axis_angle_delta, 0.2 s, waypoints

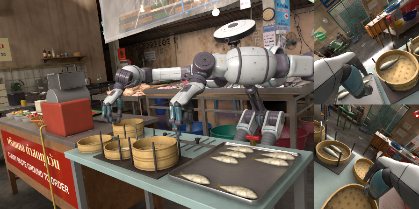R 832 -364 113, -1 1 -100, 100 -1 -1, 18, tips 22 39 154, 30 77 154, 6 77 154. L 921 180 143, 6 2 -100, -100 0 -6, 21, tips 22 -30 153, 23 -87 155, 9 -54 93. Base. Camera 1598 749 379, -69 -71 -15, -70 71 -11

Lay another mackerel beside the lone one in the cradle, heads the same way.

right position: 0.0 -0.1 0.0; rotation: -0.95 -0.31 0.00 0.5; gripper: 1.9; thumb: 0.0 0.0 -0.1; index: 0.0 0.0 0.0; middle: 0.0 0.0 0.0
left position: -5.9 8.8 -2.2; rotation: 0.58 -0.81 0.05 0.9; gripper: 2.0; thumb: 0.0 0.0 0.0; index: 0.0 0.1 0.0; middle: 0.0 -0.1 -0.1
base: 0.0 0.0 0.0
